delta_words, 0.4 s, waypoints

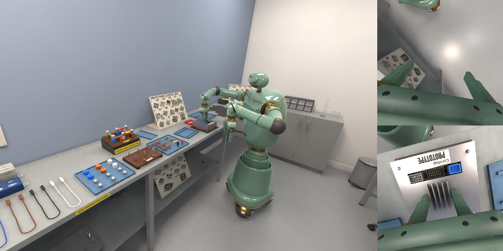R 188 550 1568, 11 99 -9, -60 -1 -80, 48. L 307 504 1115, -1 100 0, 8 0 -100, 110. Base. Camera 627, 2 37 93, 100 -7 0

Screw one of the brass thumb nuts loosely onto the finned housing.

R left 1 up 17 away 4 ccw 1 L right 0 B500500500
